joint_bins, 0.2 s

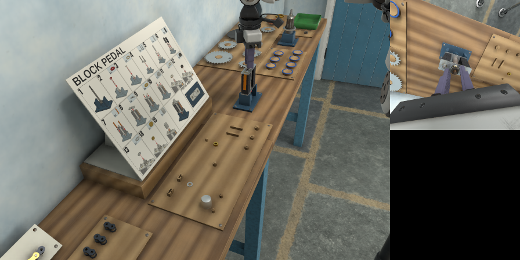R joints 85 103 -94 95 103 -85 158, 667 -328 147, 0 -1 -100, -52 86 -1, 23. Torso joints 688. Camera 354 624 643, 39 -69 -61, -89 -45 -7

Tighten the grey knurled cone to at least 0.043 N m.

129 125 133 128 125 123 50 54 127
